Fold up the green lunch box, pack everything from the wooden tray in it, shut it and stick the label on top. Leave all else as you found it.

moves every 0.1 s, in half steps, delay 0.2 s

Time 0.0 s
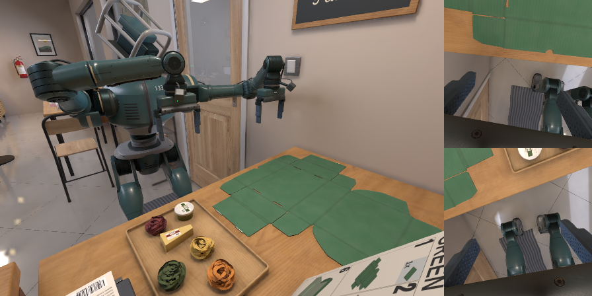C524 R462557407500600500416500446110e391511384 L545560462499600500415500447110e532537528

hold
R500496500 L500494500
R500482500e500482500 L500482500e500482500
R500466500e500464500 L500466500e500464500
R500452500e500454500 L500452500e500454500
R500446500e500452502 L500446500e500454496
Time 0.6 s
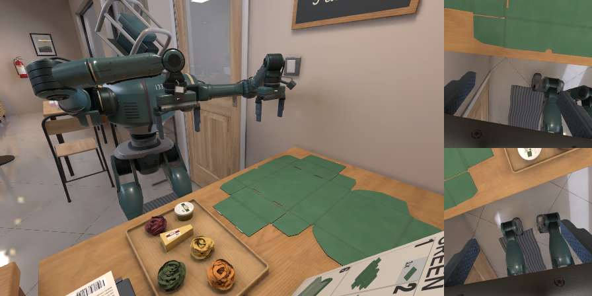C524 R463554407500600500416500446110e391509384 L545558462499600500415499447110e532536528

R500452500e500454502 L500452500e500456498
R500458500e500458500 L500460500e500460500
R500458500e500460500 L500458500e500458500
R500460500e500462500 L500460500e500460500
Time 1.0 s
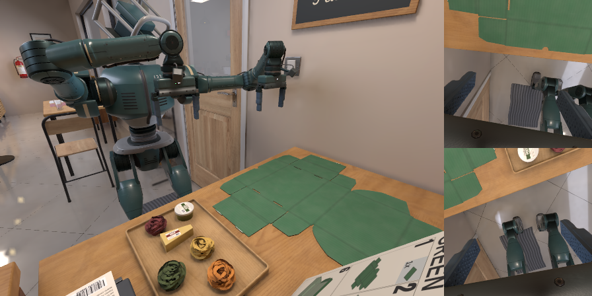C524 R462543407500600500416500446110e391497385 L545546462499600500415500447110e532524527

R500468500e500464498 L500468500e500464502
R500480500e500472496 L500482500e499470506
hold
L500500500
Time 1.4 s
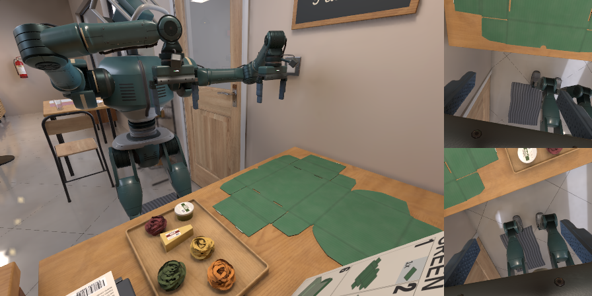C524 R462536407500600500416500446110e391491385 L545539462499600500415500447110e532518527

hold
hold
hold
R500500502
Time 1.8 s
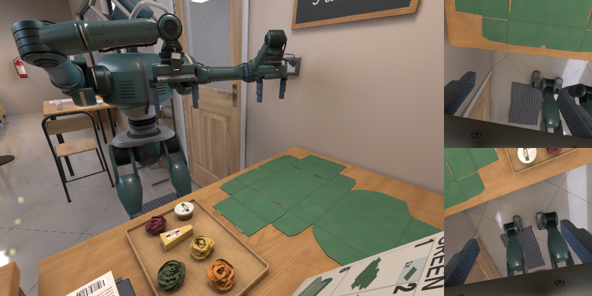C524 R462536407500600500416500446110e391489384 L545539462499600500415500447110e532516528

R504502504502502498500
R507504513506506497500
R510508523512510495500e500502500
R513512531516514495500e500502500
R519512540521518494500e502508498
